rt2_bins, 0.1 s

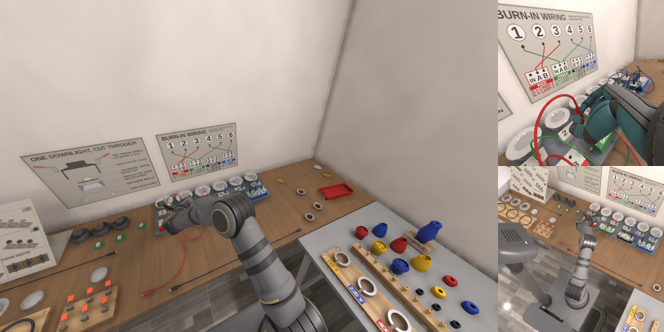R 664 184 160, 76 34 -55, 43 -90 4, 1, tips 16 29 90, 15 48 91, 6 38 53. Base. Camera 20 122 757, 75 -34 -57, -42 -91 0

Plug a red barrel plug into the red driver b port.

0 133 133 113 128 128 128 255 127 128 128 128 128 128 128 128 128 128 128 128
